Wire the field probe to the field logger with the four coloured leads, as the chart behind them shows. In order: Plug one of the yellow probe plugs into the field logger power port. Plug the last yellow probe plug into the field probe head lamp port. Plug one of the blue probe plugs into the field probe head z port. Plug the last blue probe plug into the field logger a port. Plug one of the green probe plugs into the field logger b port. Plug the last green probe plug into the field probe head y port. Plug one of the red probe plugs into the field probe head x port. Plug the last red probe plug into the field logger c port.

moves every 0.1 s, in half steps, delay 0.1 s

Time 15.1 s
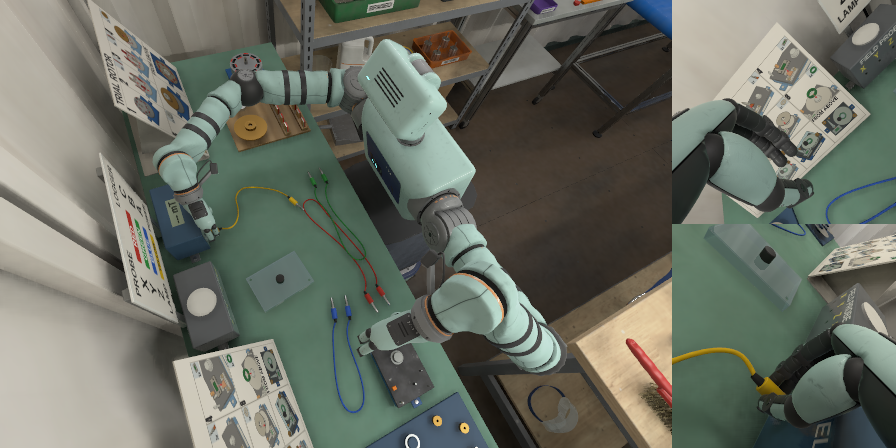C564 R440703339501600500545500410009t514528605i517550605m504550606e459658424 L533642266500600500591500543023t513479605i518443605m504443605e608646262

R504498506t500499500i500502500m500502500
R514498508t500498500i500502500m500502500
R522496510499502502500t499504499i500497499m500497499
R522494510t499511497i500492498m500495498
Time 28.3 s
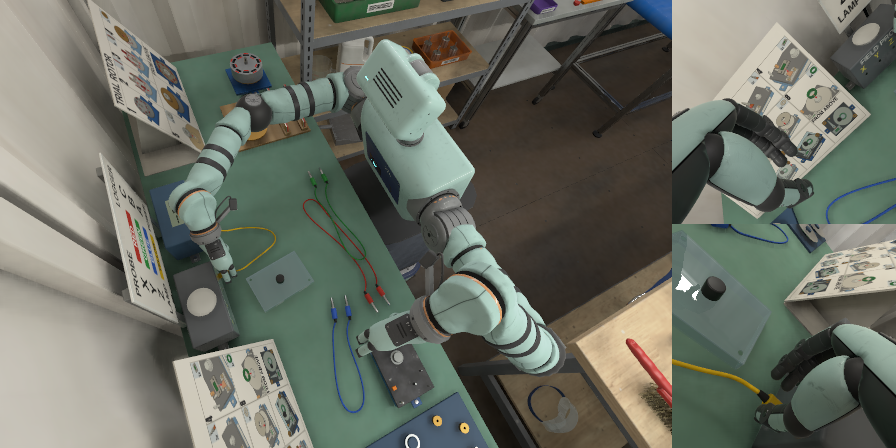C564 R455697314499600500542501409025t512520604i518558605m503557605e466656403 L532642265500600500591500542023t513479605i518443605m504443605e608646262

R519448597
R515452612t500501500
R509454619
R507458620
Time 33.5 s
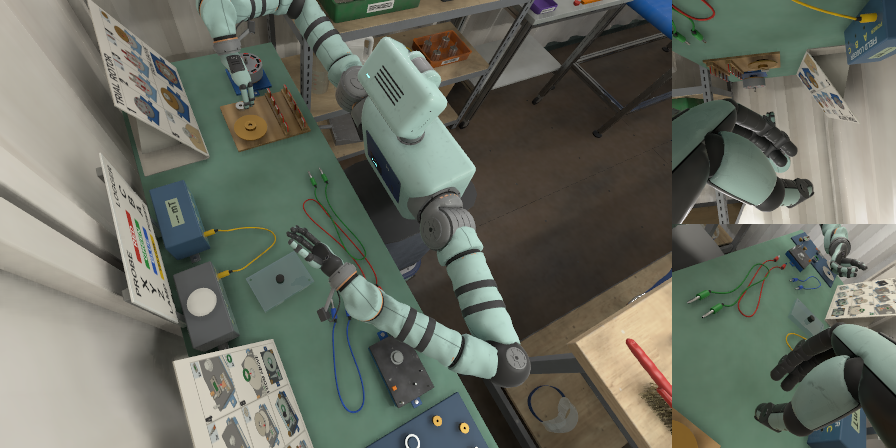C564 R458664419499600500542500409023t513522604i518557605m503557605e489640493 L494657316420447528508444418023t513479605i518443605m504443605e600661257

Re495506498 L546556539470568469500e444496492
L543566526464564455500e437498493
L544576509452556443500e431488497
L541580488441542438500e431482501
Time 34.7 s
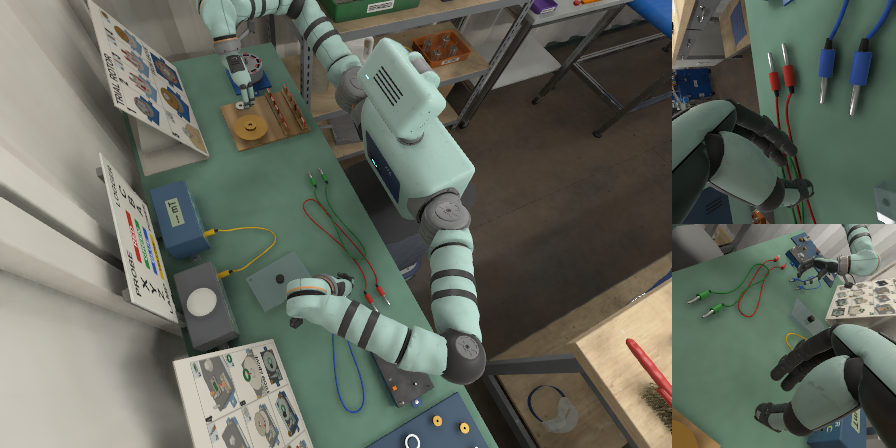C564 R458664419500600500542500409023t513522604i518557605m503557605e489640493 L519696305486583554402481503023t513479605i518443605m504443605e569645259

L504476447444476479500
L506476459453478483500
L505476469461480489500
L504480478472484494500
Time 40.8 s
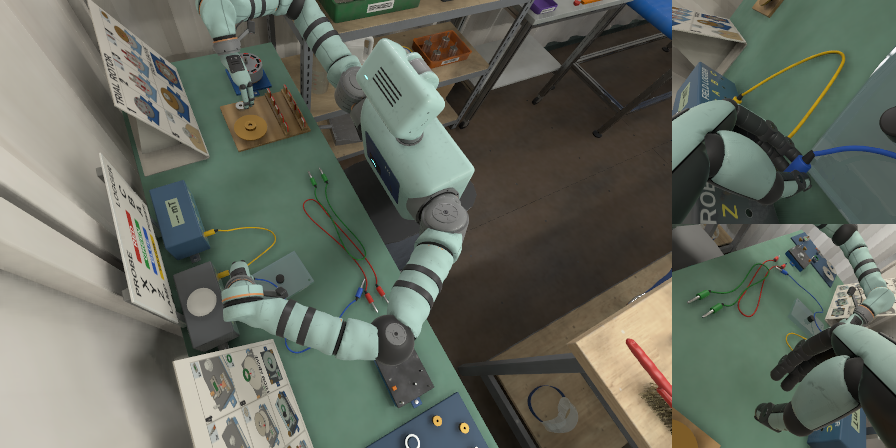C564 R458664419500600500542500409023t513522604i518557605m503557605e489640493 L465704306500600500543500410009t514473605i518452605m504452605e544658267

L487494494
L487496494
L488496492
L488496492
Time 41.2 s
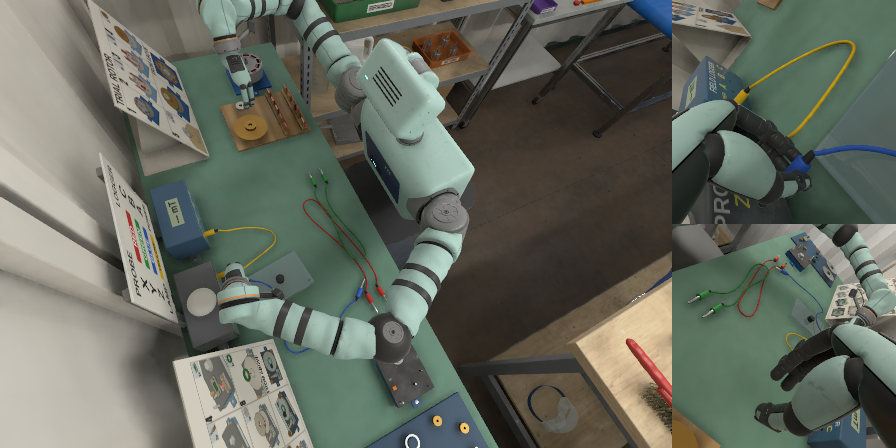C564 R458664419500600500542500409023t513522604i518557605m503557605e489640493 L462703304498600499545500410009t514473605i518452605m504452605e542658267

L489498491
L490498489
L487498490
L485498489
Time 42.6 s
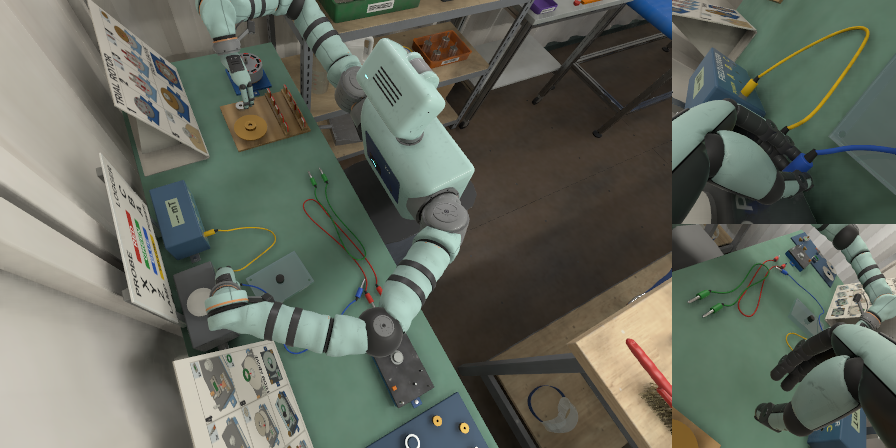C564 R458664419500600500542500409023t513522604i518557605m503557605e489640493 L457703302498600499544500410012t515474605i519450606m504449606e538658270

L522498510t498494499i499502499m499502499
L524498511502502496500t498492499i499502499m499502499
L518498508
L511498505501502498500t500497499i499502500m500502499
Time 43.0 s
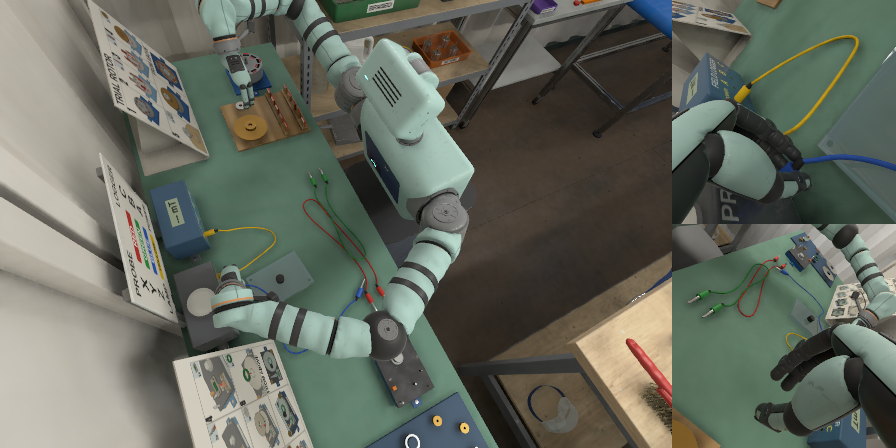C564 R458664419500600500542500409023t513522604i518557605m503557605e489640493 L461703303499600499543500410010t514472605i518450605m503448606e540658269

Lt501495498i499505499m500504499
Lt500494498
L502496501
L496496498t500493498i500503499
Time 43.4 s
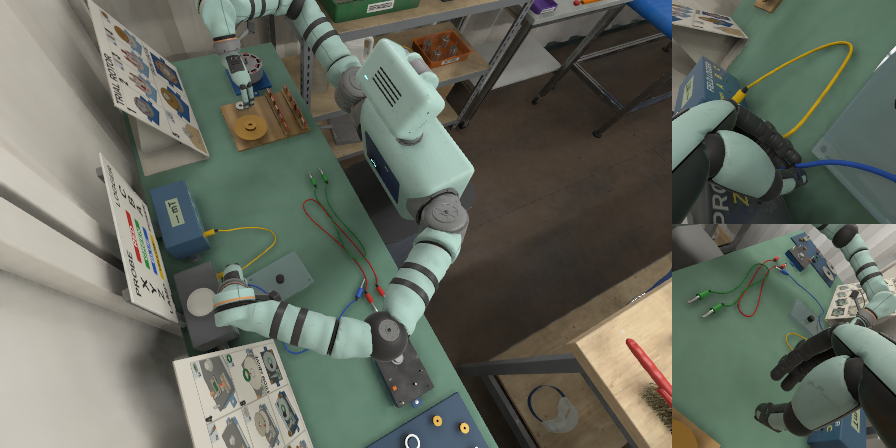C564 R458664419500600500542500409023t513522604i518557605m503557605e489640493 L462704304500600500542500409004t513468604i517453605m503450605e541658268

L491496496t501492497i500504498m501504498
L487496494t501490496i500505498m501505498
L485496493t499488496i500506498
L484496491t498487495i500507498m500506498
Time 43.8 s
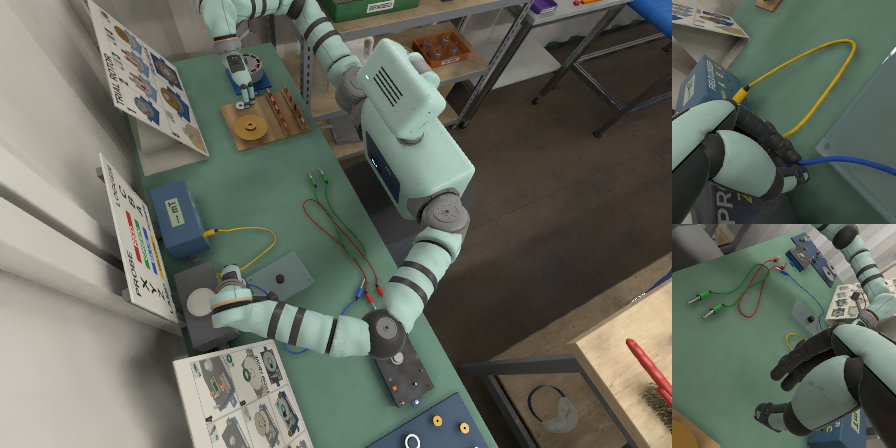C564 R458663419499600500542500409023t513522604i518557605m503557605e489640493 L460704303501600500542500409004t517468604i517454604m504450605e539658270

L483496490t496486495i499508497
L481496489t495486494
L479496488i499509496m500506497
L480498491t495485494
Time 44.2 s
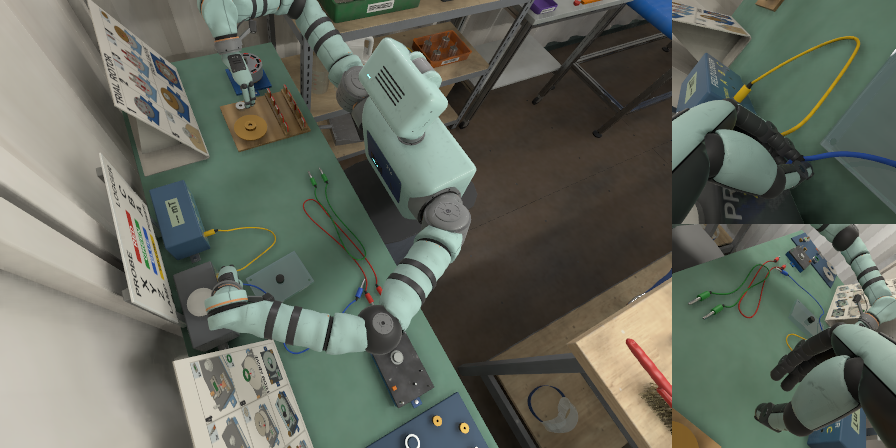C564 R459663419499600500542500409023t513522604i518557605m503557605e489641493 L459704303501600500542500409003t520468604i518453605m504451605e537659271

L489496495
hold
hold
L497494497t496486495i499508497
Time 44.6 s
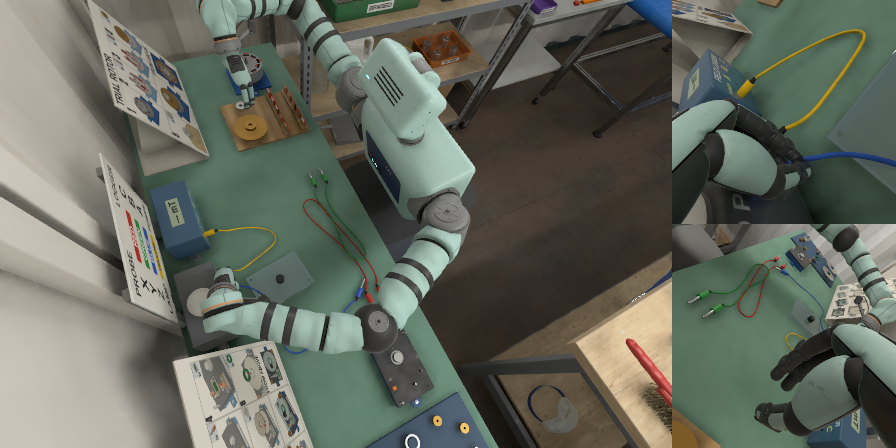C564 R458664419499600500542500409023t513522604i518557605m503557605e489641493 L457704302501600500542500409003t520468604i518454605m504451605e536659272

L501494498t495492497i499504499m500502499
L503494499t493502499i500495500m500496499
L504490502t493510500i500490500m500493500
L507478503t493511500i500489500m500493500
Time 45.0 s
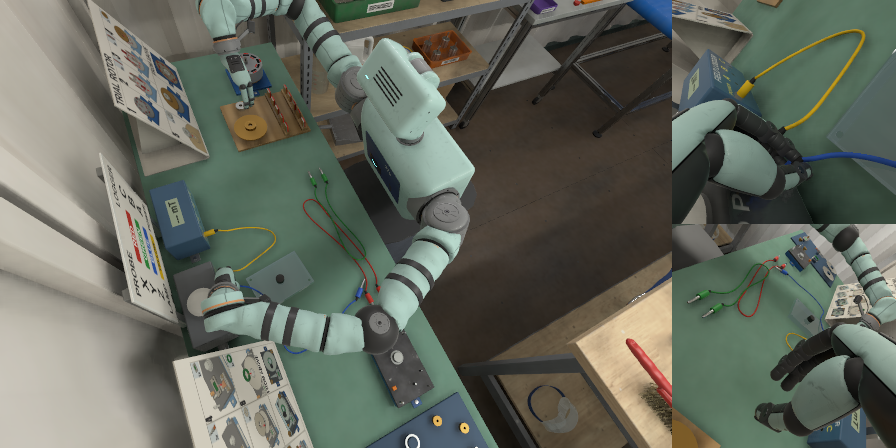C564 R458664419500600500542500409023t513522604i518557605m503557605e489640493 L457704302501600500542500409005t519468604i518453605m503450605e537659271

L514466504500502500500t493510501
L532462506500514500500t497506500
R504496500 L551460508500530500500t500501500i500500501
L569462507500552500500t501499500
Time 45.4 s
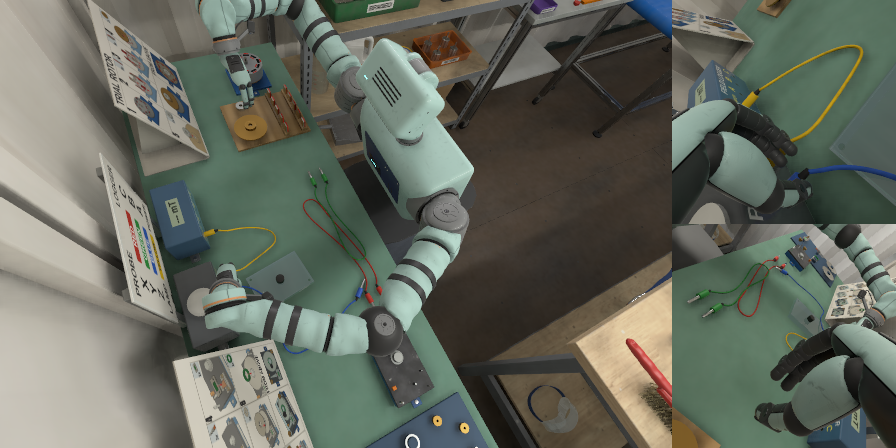C564 R458664419500600500542500409023t513522604i518557605m503557605e489640493 L459699302500600500540500409024t512479604i518443605m503443605e539655270

L579466505500570500500
L585474502501578498500
L586478500501580498500
L588482501501582498500
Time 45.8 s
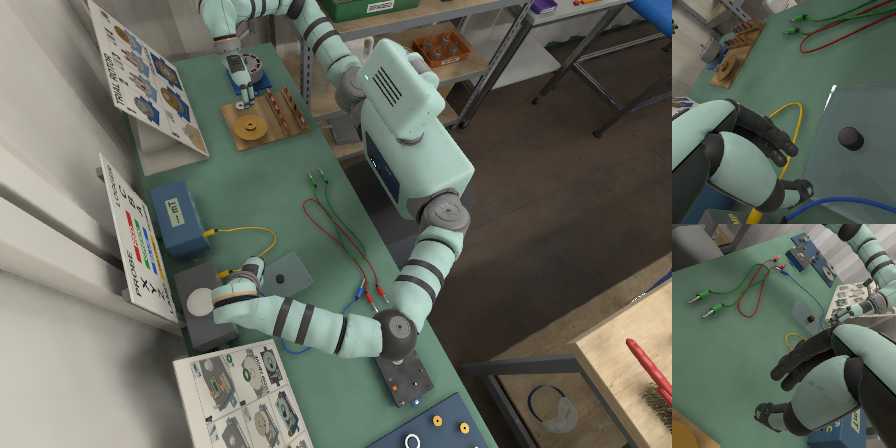C564 R458664419500600500542500409023t513522604i518557605m503557605e489640493 L476691304499600499492499400024t512479604i518443606m503443605e543650268

L589484499500582496500
L589488497500580496500
L590492495499580497500
L589494497499580497500e522462501
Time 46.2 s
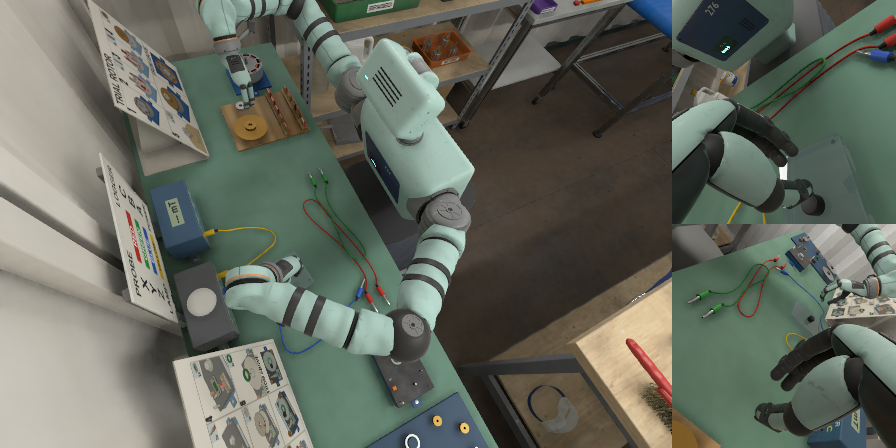C564 R458664419500600500542500409023t513522604i518557605m503557605e489640493 L495689304499600500436499423023t513479604i518443606m503443605e548644267

Re495500496 L588496496499580497500e522460499
L590500495499580497500e528462502
L588508494500580496500
L587510493500580496500
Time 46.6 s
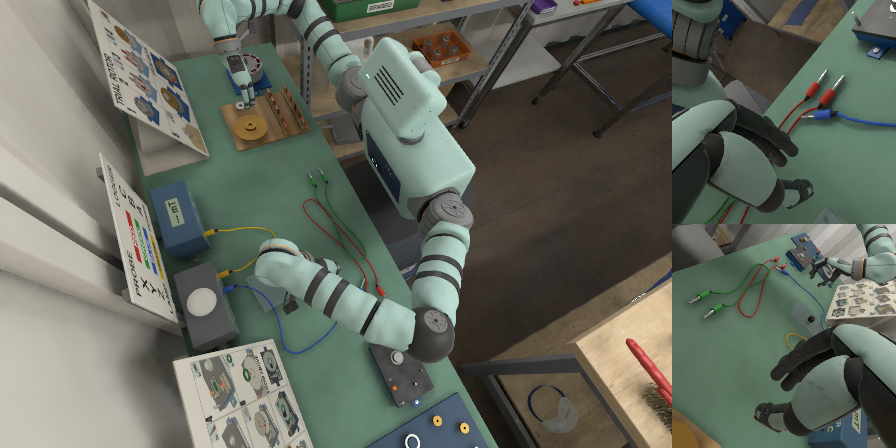C564 R458664419500600500542500409023t513522604i518557605m503557605e489640493 L512688303499600499406498466023t513479604i518443606m503443605e555637266

L586518495499578497500
L577526496501568498500
L564532494501552498500
L544536496501530498500
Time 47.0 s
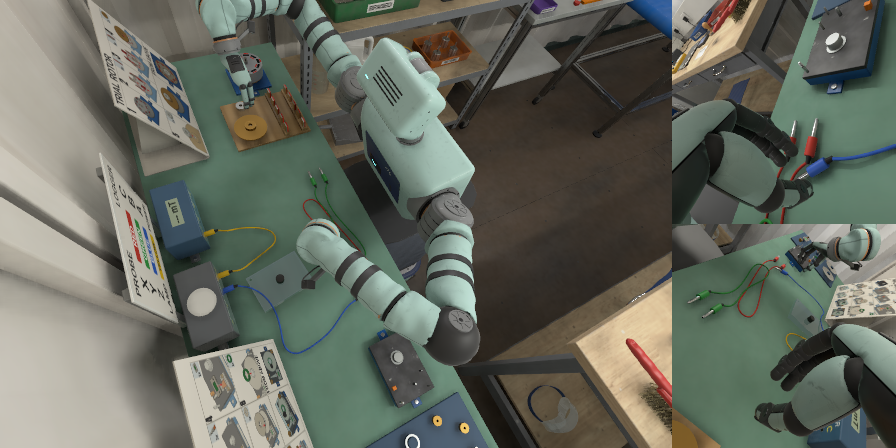C564 R458664419500600500542500409023t513522604i518557605m503557605e489640493 L532693302499600499404499529023t513479604i518443606m503443605e563632265

L525536498
L512522499
hold
L504498502
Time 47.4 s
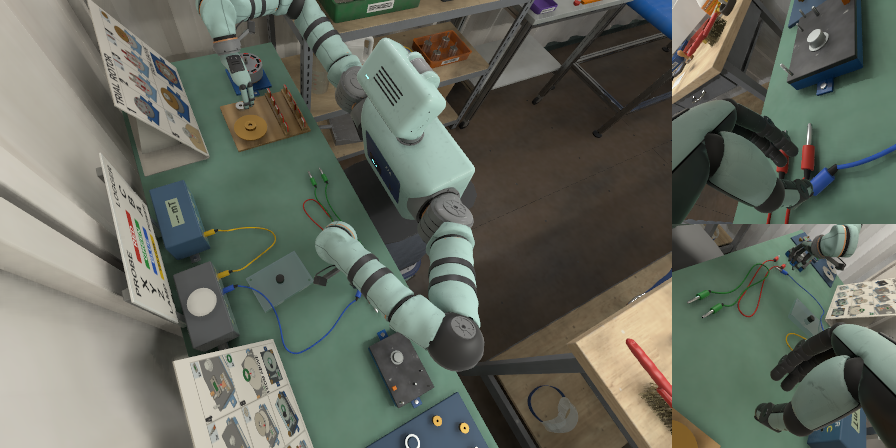C564 R458664419500600500542500409023t513522604i518557605m503557605e489640493 L538700301500600500409500541023t513479604i518443606m503443605e564635264

hold
L501500498
L493516486
L488532474
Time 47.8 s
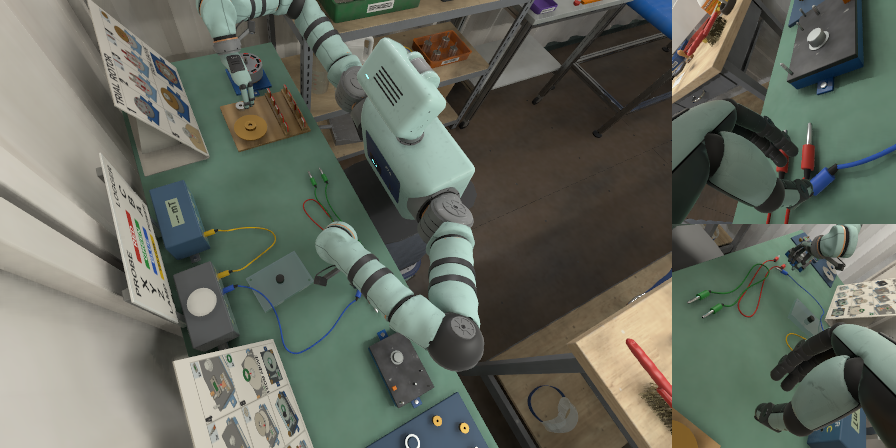C564 R458664419499600500542500409023t513522604i518557605m503557605e489640493 L538700301500600500409500541023t513479604i518443606m503443605e564635264

L491538481
L499536493
L503528499
L504518502
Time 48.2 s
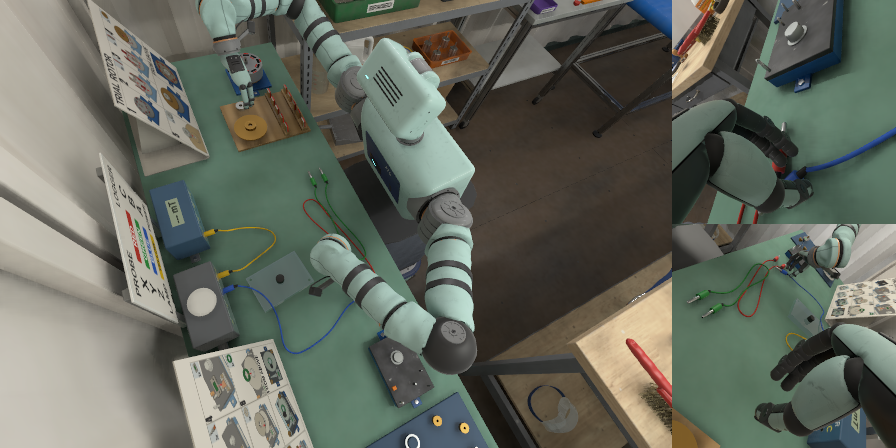C564 R458664419500600500542500409023t513522604i518557605m503557605e489640493 L536708298500600500409500541023t513479604i518443606m503443605e563639263

L506508507
L509502513
L510500516
L510500516
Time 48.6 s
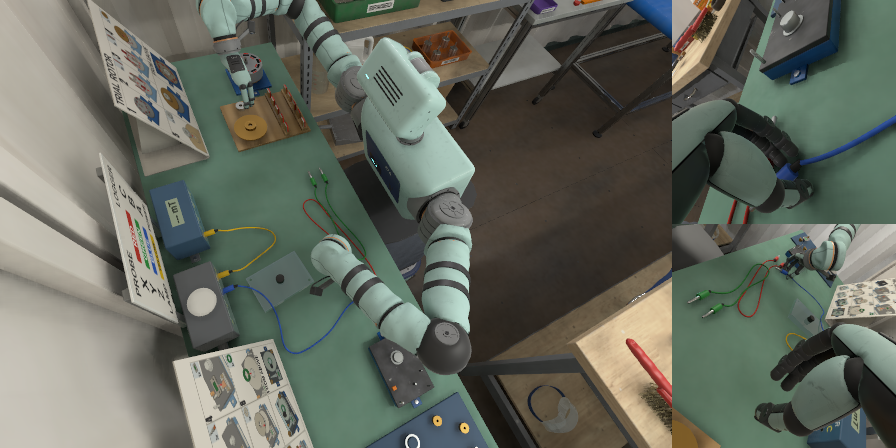C564 R458664419499600500542500409023t513522604i518557605m503557605e489640493 L537711299500600500409500541023t513479604i518444606m504443605e561641262

L508500510500498500500i499499499
L506500507t500497500i499504500m500502500
L505500504t500495500i500505500m500505500
hold
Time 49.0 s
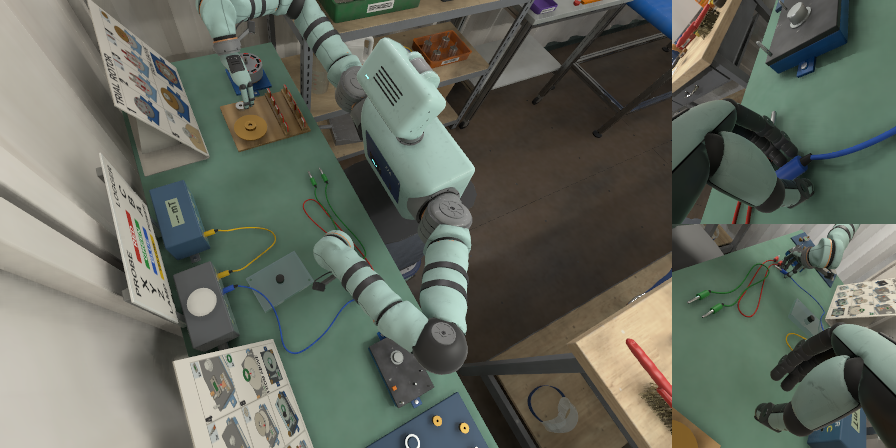C564 R458664419500600500542500409023t513522604i518557605m503557605e489640493 L538711301500600499408500540022t514478604i518444605m504443605e560642263

Lt499496500i500506500m500505500
Lt500496500i500506500m500505500
Lt500496500i500506500m500505500
Lt500501500i500508499m500499500
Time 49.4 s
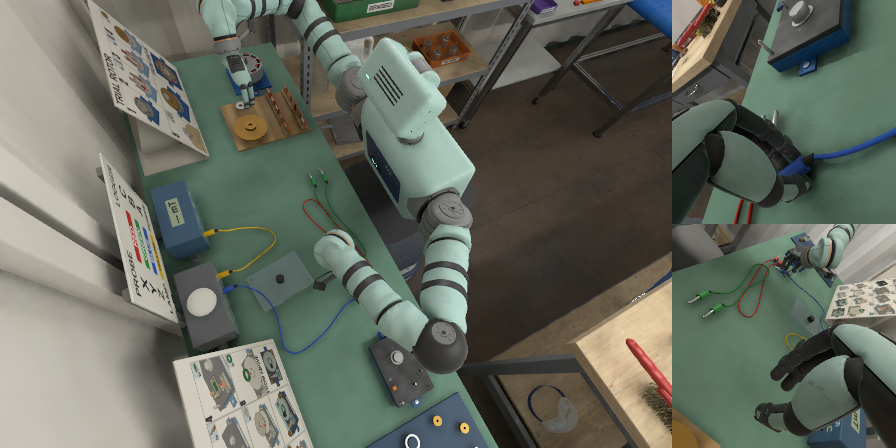C564 R458664419499600500542500409023t513522604i518557605m503557605e489640493 L538711302500600499408500540013t513474605i518449606m504449605e560642263

Lt500497499i499505498m500501499
Lt500490497i499507497m500503498
Lt502482494i499509496m500506498
L503498499t502481494i499510496
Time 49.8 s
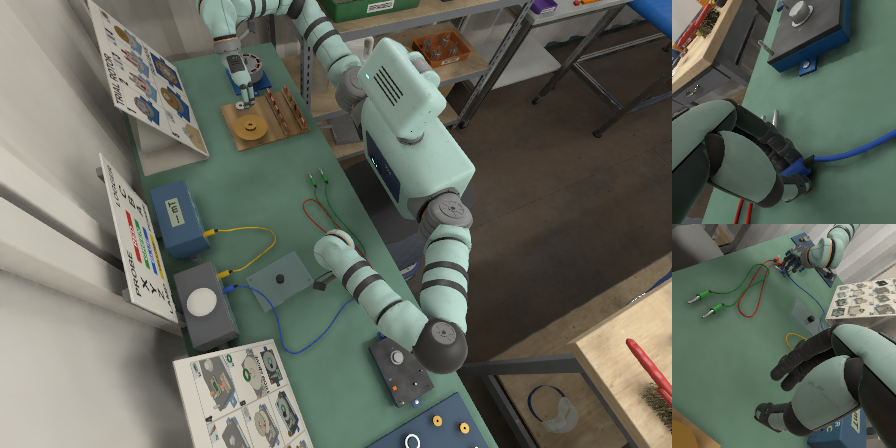C564 R458664419500600500542500409023t513522604i518557605m503557605e489640493 L538711302500600499408500540011t512474605i518452606m503450605e560642263

L499482497
L491462496500498500500i499511496
L472446494500488500500t502483494
L450440488500474500500
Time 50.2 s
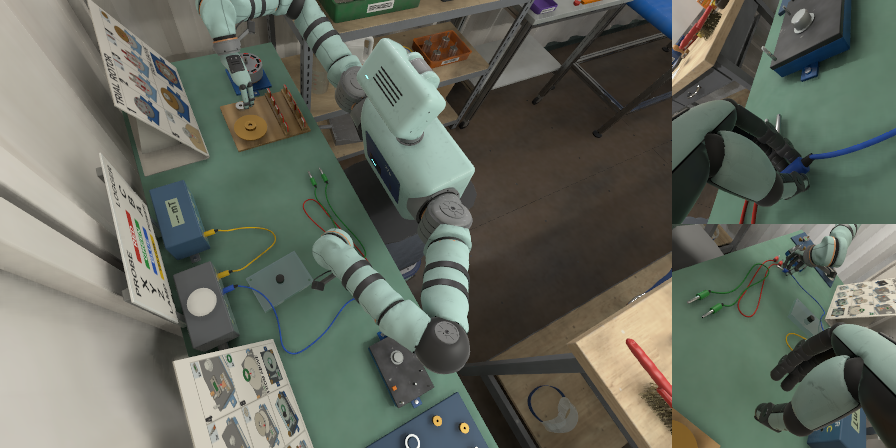C564 R458664419500600500542500409023t513522604i518557605m503557605e489640493 L537707301500600499408500540009t513472604i517452606m503450605e561639263

L424448483500454500500
L404460478500436500500
L393472475500428500500
L389482478501428503500
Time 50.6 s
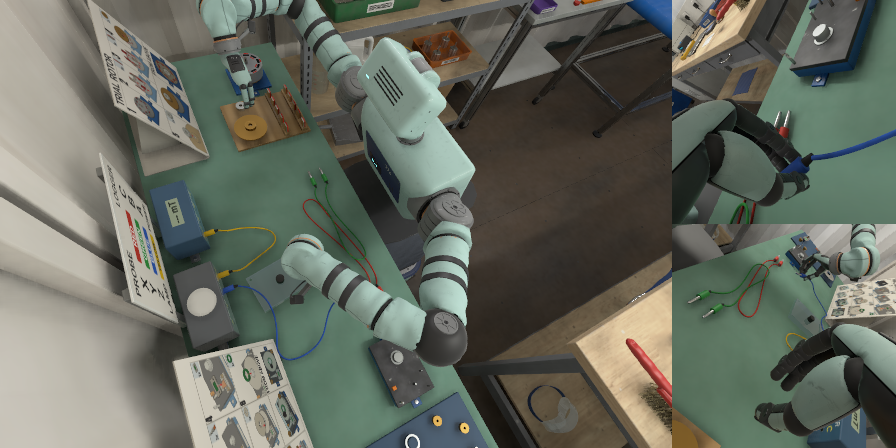C564 R458664419499600500542500409023t513522604i518557605m503557605e489640493 L521697297501600500400501508009t513472604i517452606m503450605e557636266

L388490484500428504500
L387494492499426502500
L387496507499426502500
L391498522498426504500
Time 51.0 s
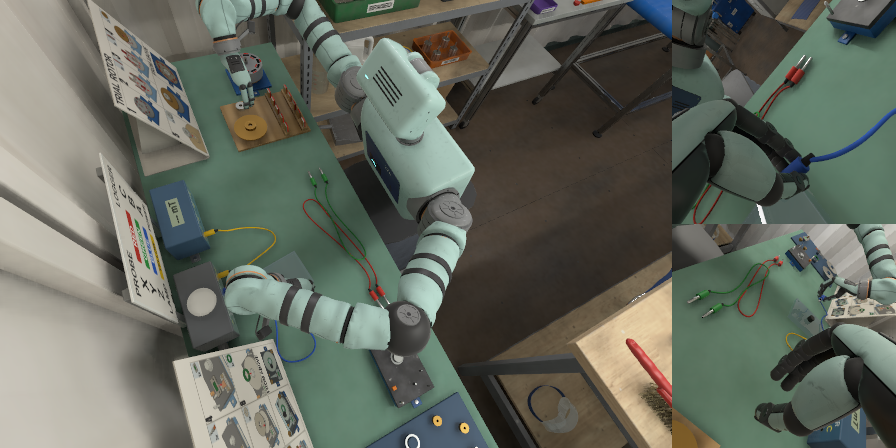C564 R458664419499600500542500409023t513522604i518557605m503557605e489640493 L496694294501600501411501454009t513472604i517452606m503450605e543642271

L399500544498426504500
L407500563500426504500
L419500580500426504500t502484494m501506497
L432500592500426504500
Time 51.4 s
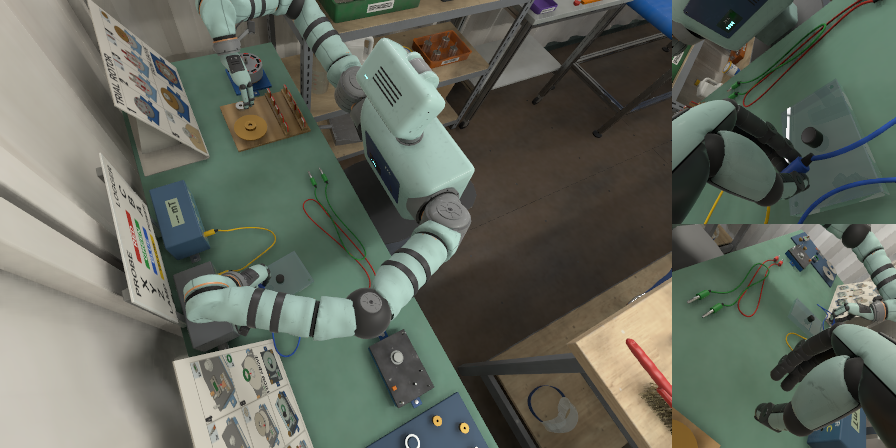C564 R458664419499600500542500409023t513522604i518557605m503557605e489640493 L473694302500600500449500414009t513472604i517451606m503450605e530651278

L443502599500424504500
L451504603501424503500e490526508
L453506606503426503500
L458510606502430505500
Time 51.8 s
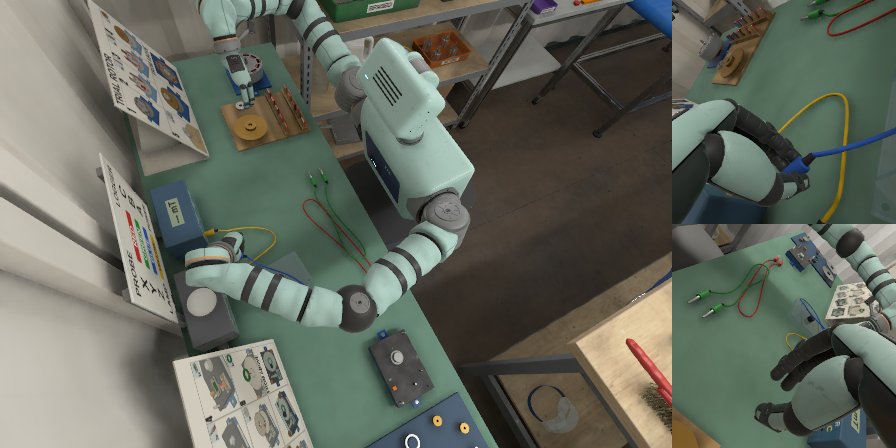C564 R458664419500600500542500409023t513522604i518557605m503557605e489640493 L460695320499600498495498400009t513472604i517452606m504450605e526657281

L464514598502446505500
L467518586503466503500
L470520570503484503500
L474520556
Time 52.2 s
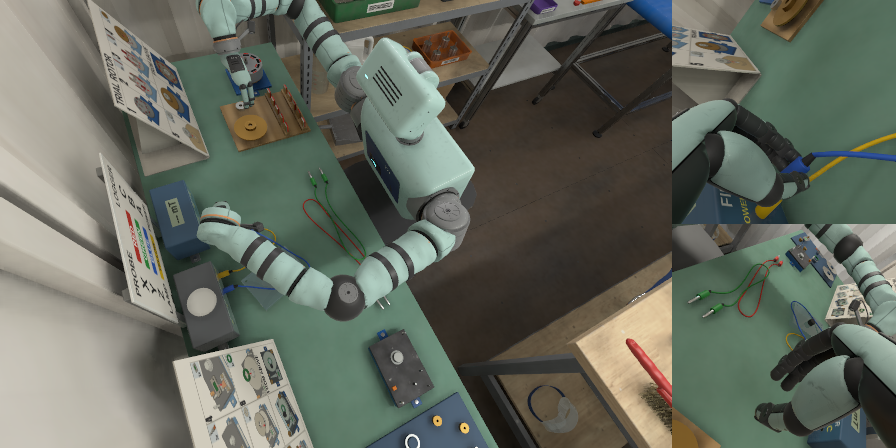C564 R458664419500600500542500409023t513522604i518557605m503557605e489640493 L449699344499600498541498409009t513472604i517452606m504450605e521660288

L476520537
L482516520
L492508507
L499502502
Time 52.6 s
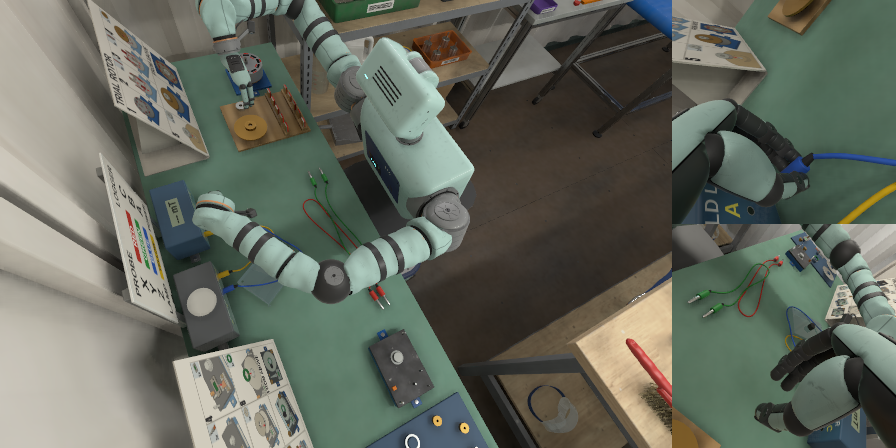C564 R458664419500600500542500409023t513522604i518557605m503557605e489640493 L444703352498600498543499410009t513472604i517452606m504450605e516662296

hold
hold
hold
hold
L498494495503496493500
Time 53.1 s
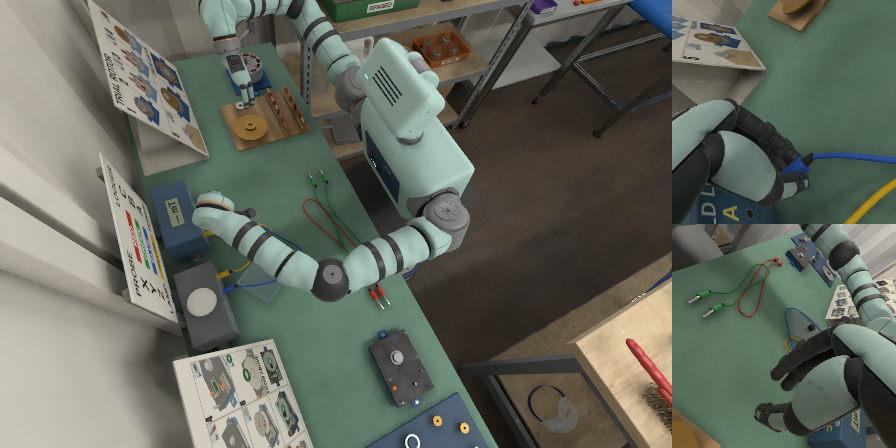C564 R458664419500600500542500409023t513522604i518557605m503557605e489640493 L443704353498600499543500410009t513472604i517452606m504450605e515663296

L491490491507494485500
L488492492505496489500
L488496492
L491496491
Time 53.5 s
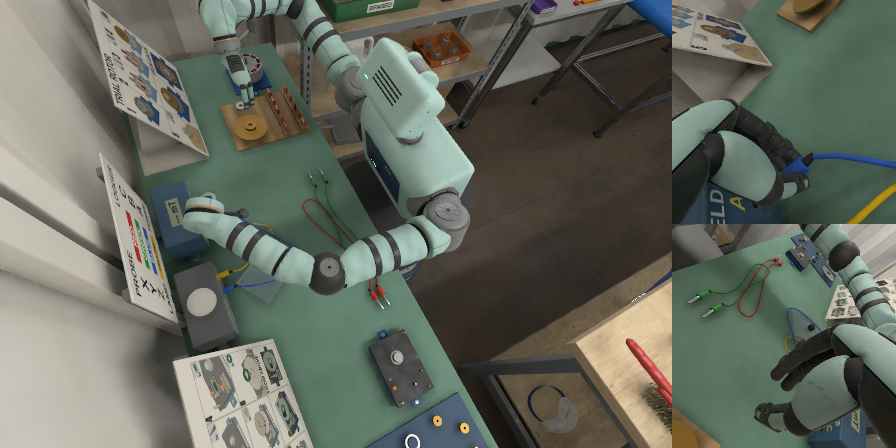C564 R458664419500600500542500409023t513522604i518557605m503557605e489640493 L440703352505600502545499411009t513472604i517452606m504450605e514662300

L492496490
L489498491
L489498491
L487498490
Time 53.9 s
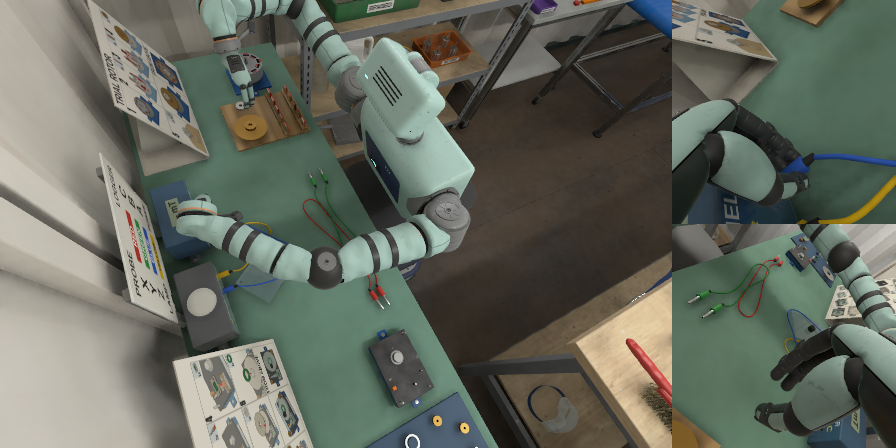C564 R458664419499600500542500409023t513522604i518557605m503557605e489640493 L437703350505600502545499411009t513472604i517452606m504450605e512662303

L483498488
hold
hold
Lt498484494
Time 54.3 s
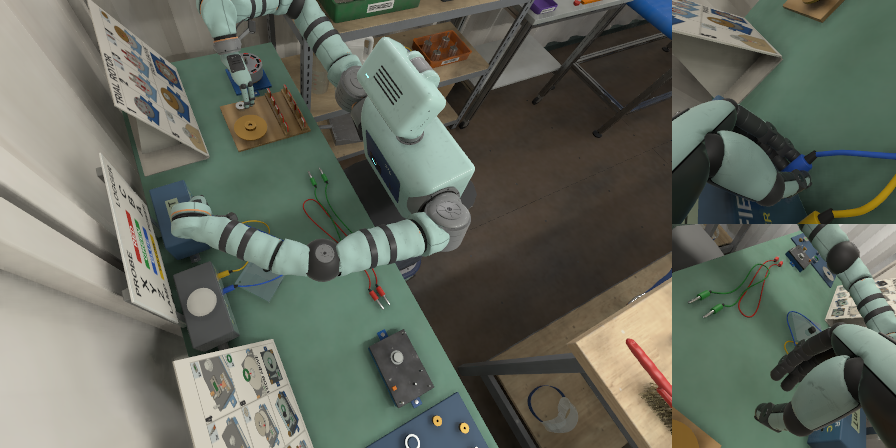C564 R458664419499600500542500409023t513522604i518557605m503557605e489640493 L435703349505600502545499411009t515472604i517451606m504450605e511662306

hold
Lt498488496i500509497m500505498
L502498495t499496499i500503499m500502499
L504498495t500501500i500499500m500499500
L505498498i499499500m500499500
L509498500499500502500t500502500i499499500m500498500
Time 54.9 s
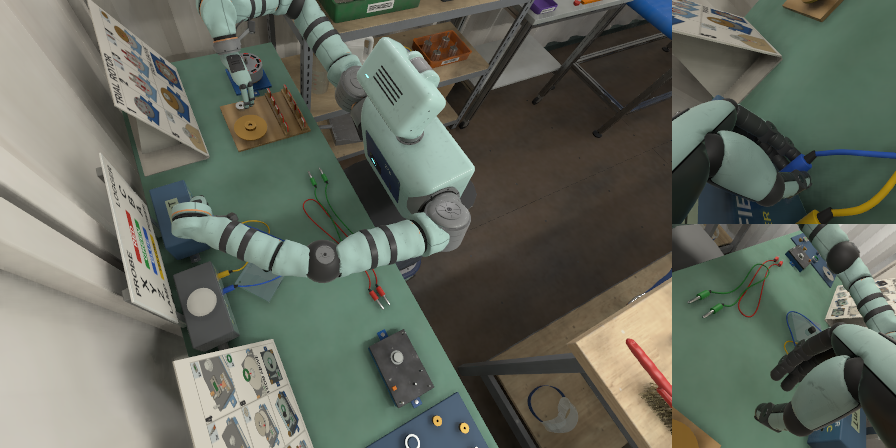C564 R458664419500600500542500409023t513522604i518557605m503557605e489640493 L435703349505600502545499411011t515473604i518450606m504449605e511662306

L515498505498502504500t500503500i500498500m500498500
L524496511497504505500t498498500i500506499m499501500
L525496512497504505500t499491498i500510497m499504499
L521498507500502504500t499484495i500513495m500506498
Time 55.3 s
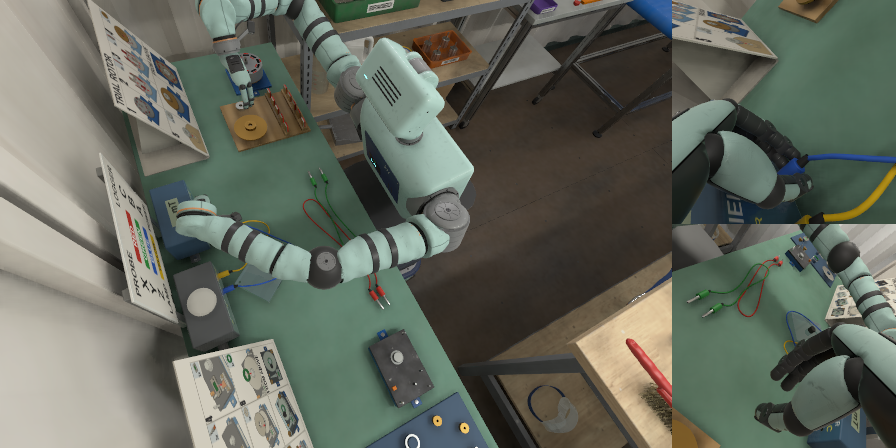C564 R458664419500600500542500409023t513522604i518557605m503557605e489640493 L437703349503600501544499410015t515475604i517448606m504447605e513662302

L512498503501502503500t501484495i499511496m500505498
Lt501489496i499507497
Lt501491497i499506498m500503499
Lt501492497
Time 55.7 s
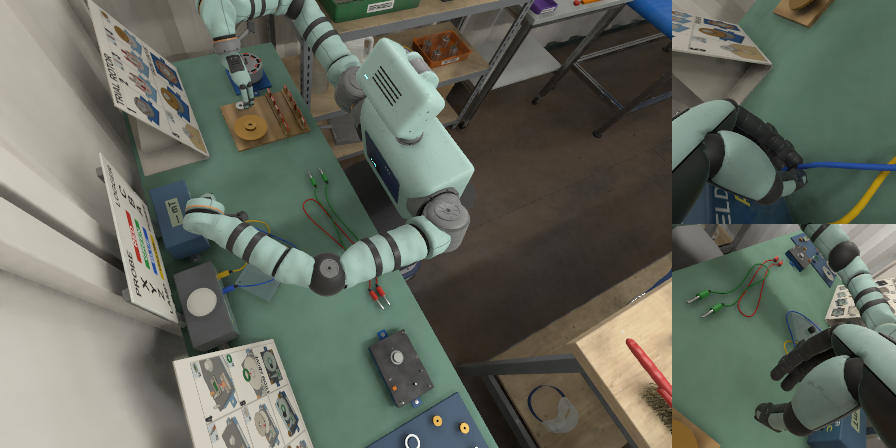C564 R458664419500600500542500409023t513522604i518557605m503557605e489640493 L439704351500600500543500410004t513469603i517455605m504450605e514662299

L499496497
L494496495
L490498493
L487498490t499490497i500508497
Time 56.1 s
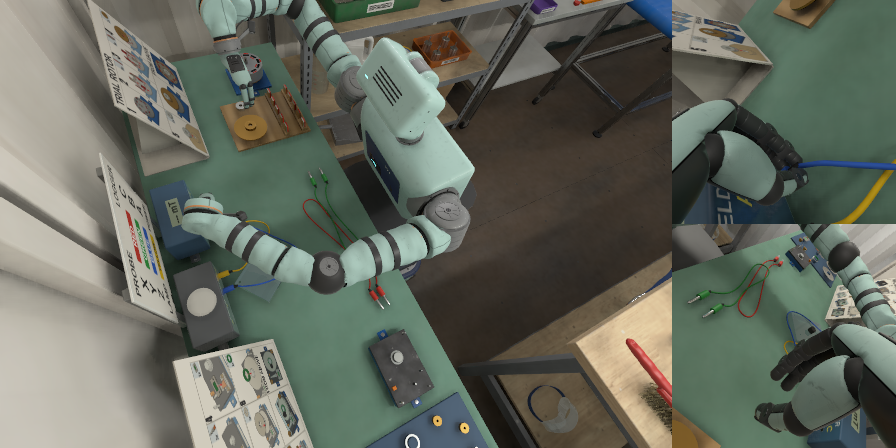C564 R458664419499600500542500409023t513522604i518557605m503557605e489640493 L439703351501600500542500409004t515469603i517455605m504450605e513662300

L485498489t498488496i500509496m500504498
L483498488t497487495i500510496
L482498487i499510496
L480498486m500504499
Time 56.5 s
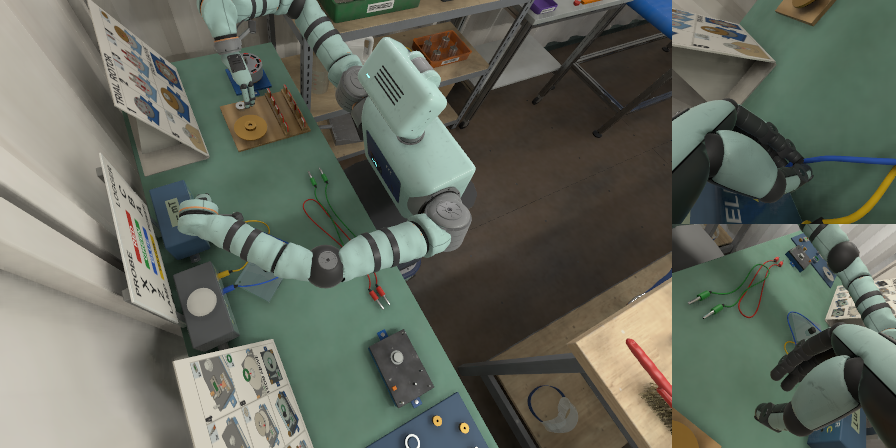C564 R458663419499600500542500409023t513522604i518557605m503557605e489640493 L437703350501600500542500409004t519469604i518455605m504451604e512663304

L487498490
hold
hold
hold
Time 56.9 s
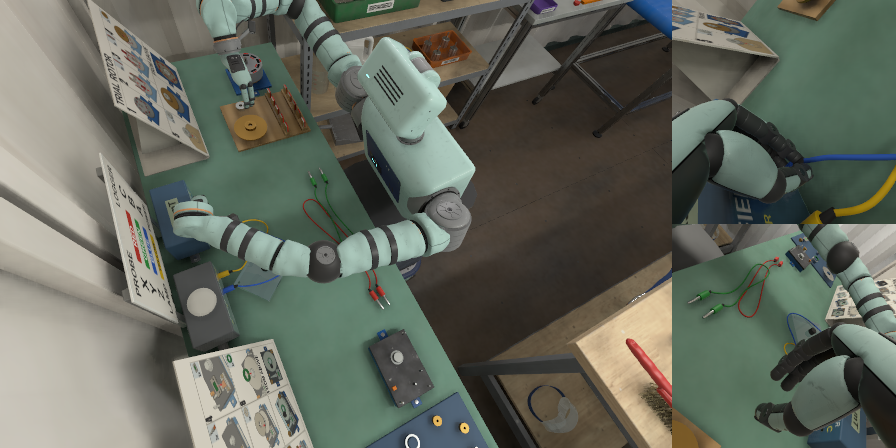C564 R458664419499600500542500409023t513522604i518557605m503557605e489640493 L435703349501600500542500409004t519469603i518455605m504451605e511663306

L498496495t496487496
L502496496t495492497i499505497m500502499
L503494497t494502500i500496500m500496500
L503490497t494509501i500489500m500492500
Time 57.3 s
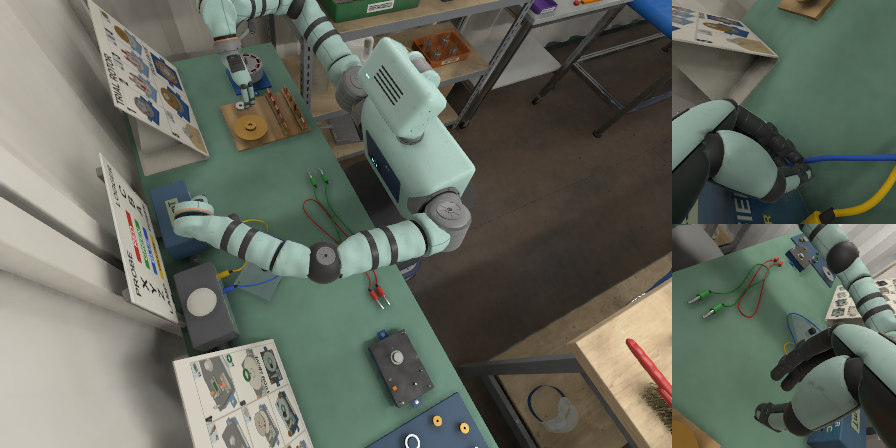C564 R458664419500600500542500409023t513522604i518557605m503557605e489640493 L435703349501600500542500409004t519469604i518455605m503451605e512662305

L507480499t494510501i500488500m500492500
L515468505t494509500i499490500
L535460514500510500500t497504500i499496500m500498500
L554458522500524500500t499501500
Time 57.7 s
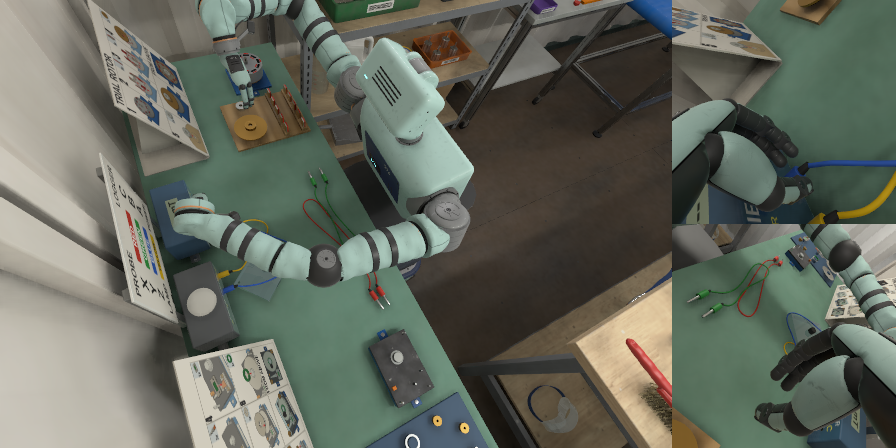C564 R458664419500600500542500409023t513522604i518557605m503557605e489640493 L436700349500600500542500409023t513478604i518443605m503443605e512660303

L574458536500544500500i500501500
L591462546500560500500t501499500
L602468551501570498500
L608474556501574498500
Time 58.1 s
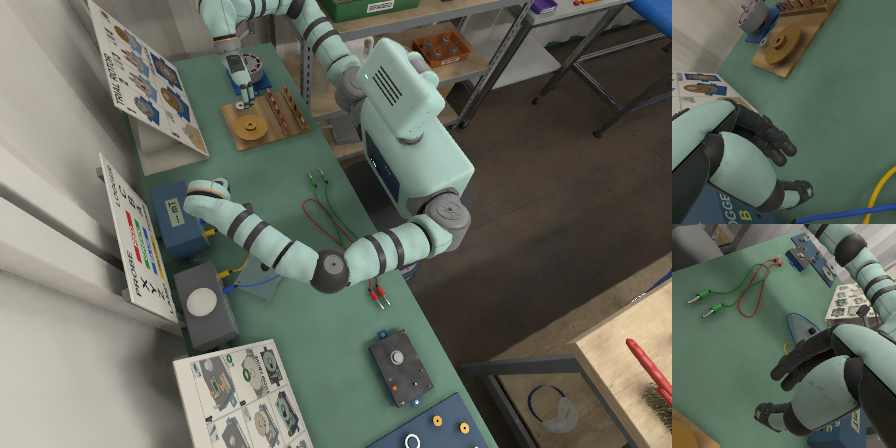C564 R458664419500600500542500409023t513522604i518557605m503557605e489640493 L451692357499600499513499401024t512479604i517443605m503442605e515656299

L610482557501574498500
L612488558499576497500
L612494558500576496500
L609500559502574496500
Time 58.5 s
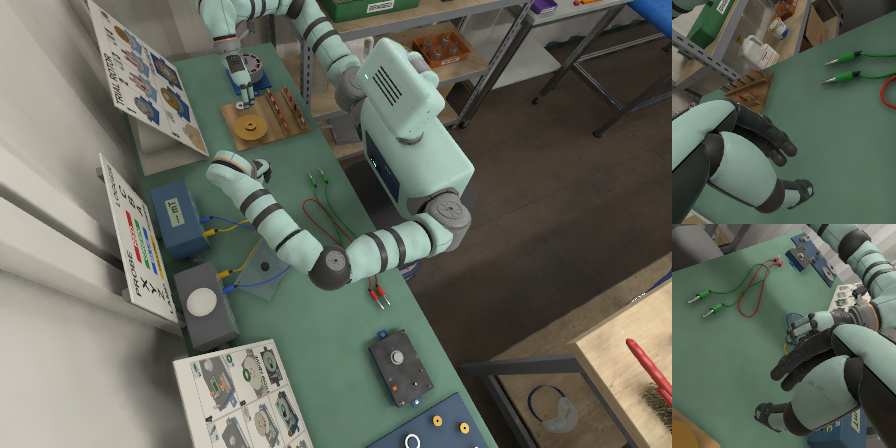C564 R458664419500600500542500409023t513522604i518557605m503557605e489640493 L474688370499600499459499409024t513479604i518443605m503442605e514653301

L604508556501570498500
L596516550501566498500
L582526542501556498500
L566534533501542498500
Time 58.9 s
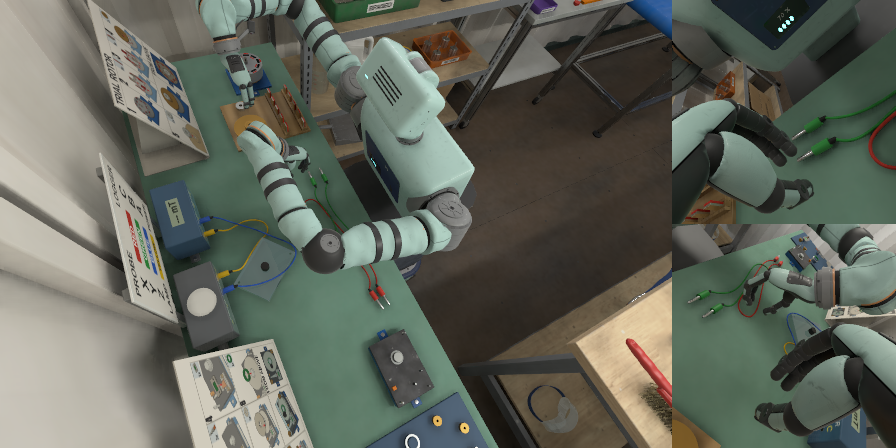C564 R458664419500600500542500409023t513522604i518557605m503557605e489640493 L495690382499600500419499442024t513479604i518443605m503442605e511651309

L544538520501522498500
L526538510
L514522504
L506506501500500500500
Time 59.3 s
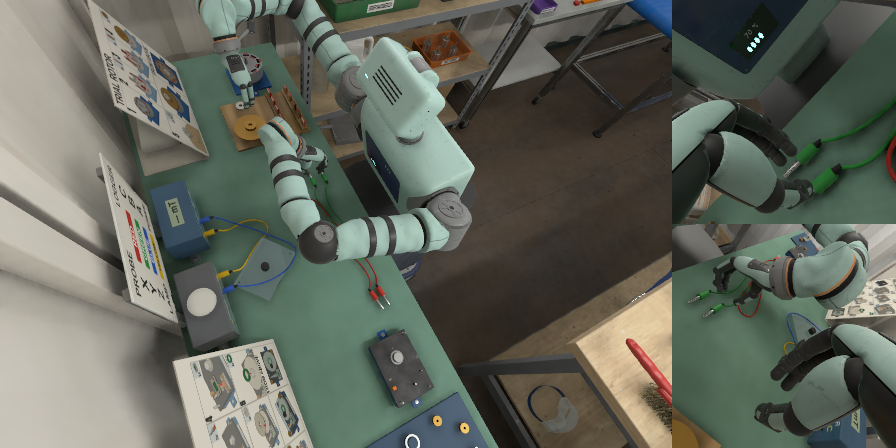C564 R458664419500600500542500409023t513522604i518557605m503557605e489640493 L505699387500600500409500459024t513479604i518443605m503442605e509656313

hold
hold
L501518498
L499538497
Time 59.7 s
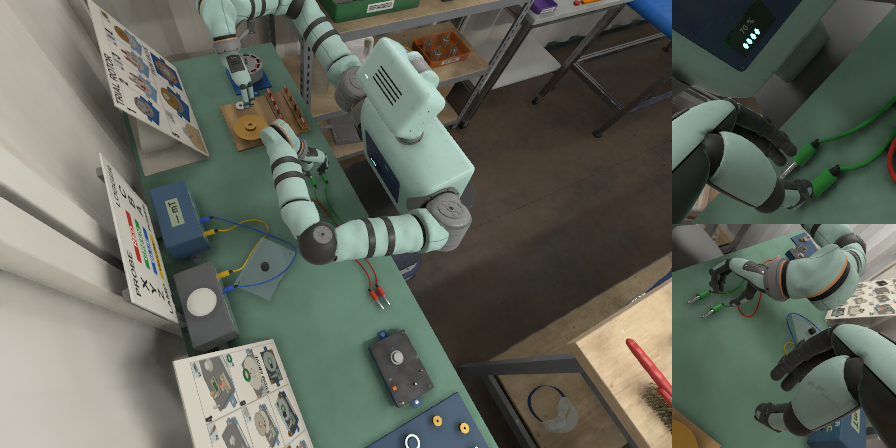C564 R458664419500600500542500409023t513522604i518557605m503557605e489640493 L506700388500600500409500459024t513479604i518443605m503442605e509656314

L501540498500498500500
L503534499
L503524499
L503514497t500498500i500502500m500502500
